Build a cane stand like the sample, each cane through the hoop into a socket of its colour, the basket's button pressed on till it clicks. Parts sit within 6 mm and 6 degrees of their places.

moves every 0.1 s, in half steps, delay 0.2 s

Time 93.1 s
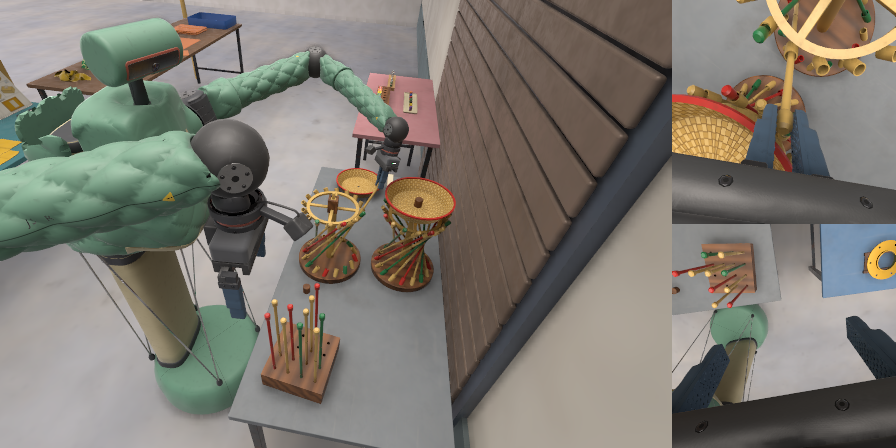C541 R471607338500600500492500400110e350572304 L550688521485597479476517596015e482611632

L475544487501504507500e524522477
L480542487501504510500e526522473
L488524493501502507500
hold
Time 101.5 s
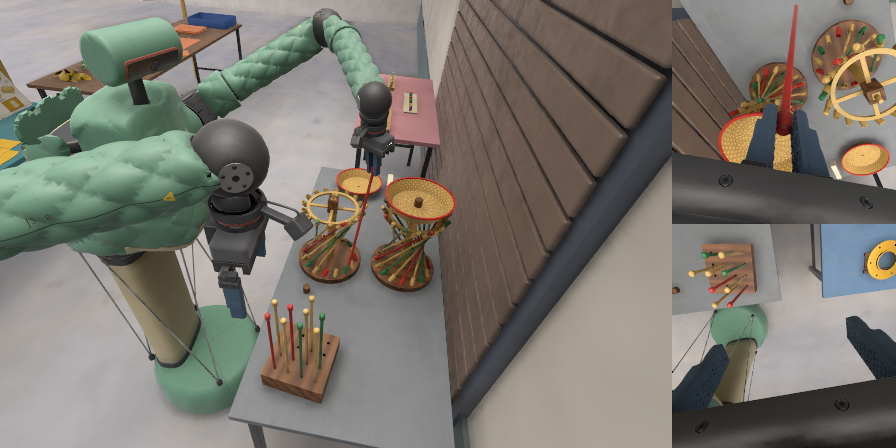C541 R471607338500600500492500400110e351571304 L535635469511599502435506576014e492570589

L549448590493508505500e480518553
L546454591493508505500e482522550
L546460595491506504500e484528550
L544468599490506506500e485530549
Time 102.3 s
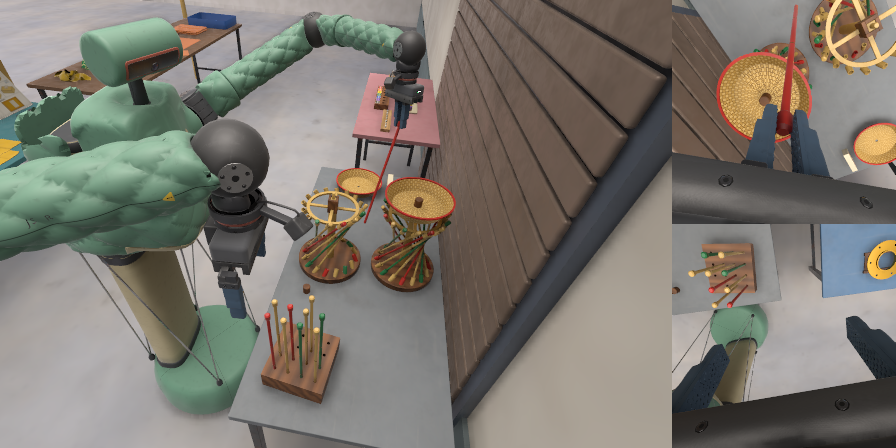C541 R471607338500600500492500400110e350572304 L557618508503599489443511581014e482578617

L532506604490508506500e487536536
L530514607490508506500
L526520603491506504500
L527526606491506504500
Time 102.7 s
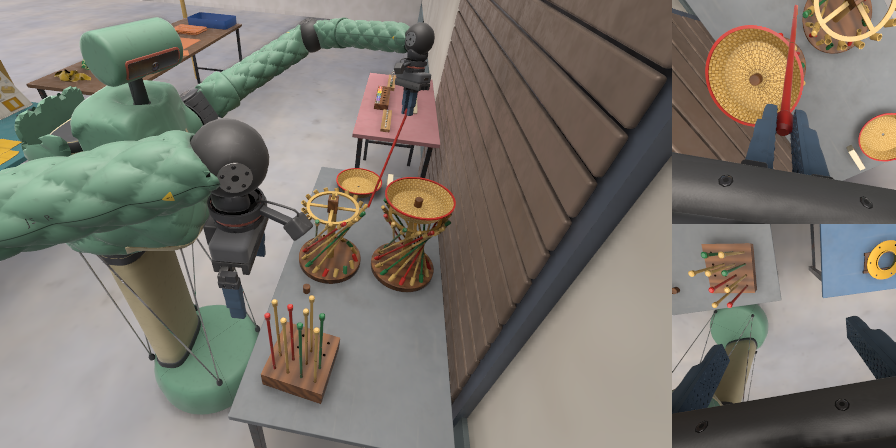C541 R471607338500600500492500400110e350572304 L565618530498598481447515584014e477586628

L524528602491508504500
L522528598492508507500e495532518
L514536576493506505500e498526512
L505542553495504502500
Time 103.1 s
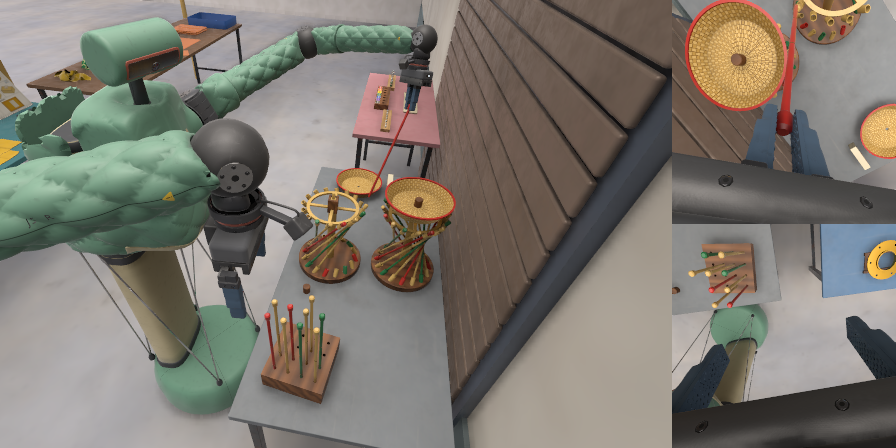C541 R471607338500600500492500400110e350572304 L572623552493596474451519585014e473595637

L495544522497502501500
L490536501
L491518495
hold
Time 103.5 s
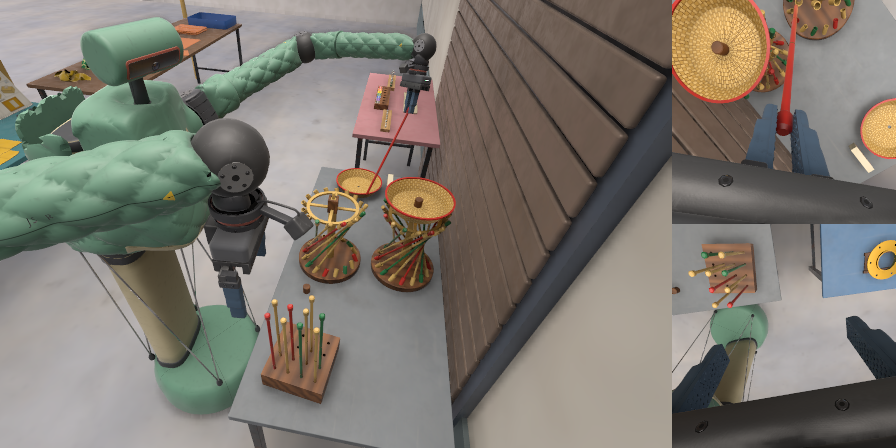C541 R471607339500600500492500400110e350572304 L574632563489595470454522586014e470600641

hold
hold
L489508503497500501500
L482520504496500503500
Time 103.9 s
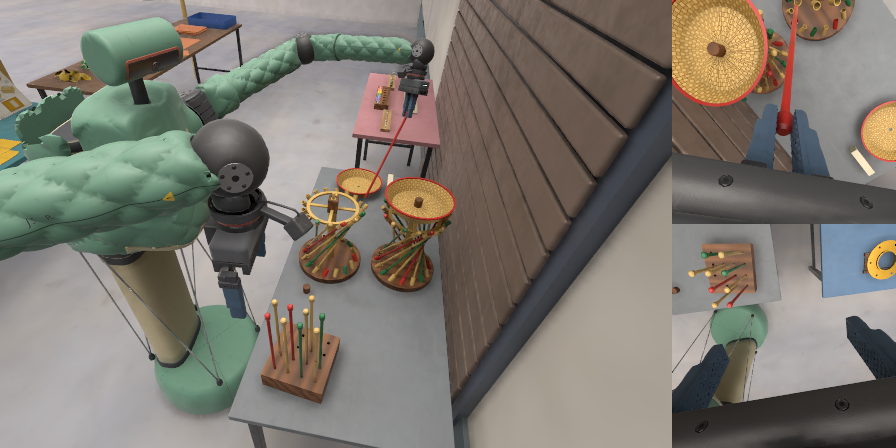C541 R471607338500600500492500400110e350572304 L573635562489595471454521586014e470601642

L479528498
L477534488
L472550476
L464566465
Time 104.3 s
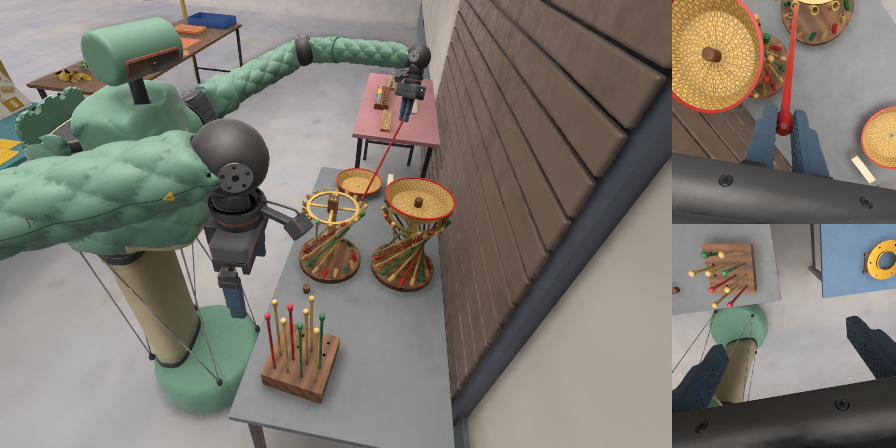C541 R471607338500600500492500400110e350572304 L570640562488594469453522586014e468604644

L459578458e503526504
L458582457e504522502
L456584456e507524499
L456586456
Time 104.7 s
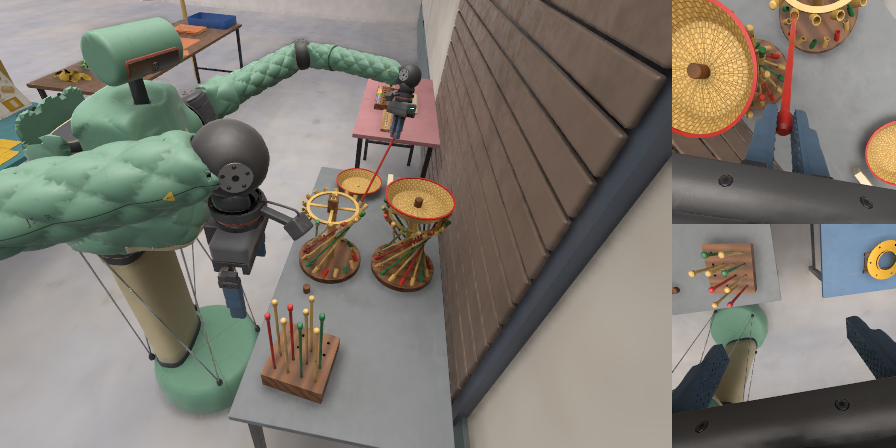C541 R471607338500600500492500400110e350572304 L563655554488594469453522586014e467608646

L458584457
L456586456
L455582457
L455582457e517524489
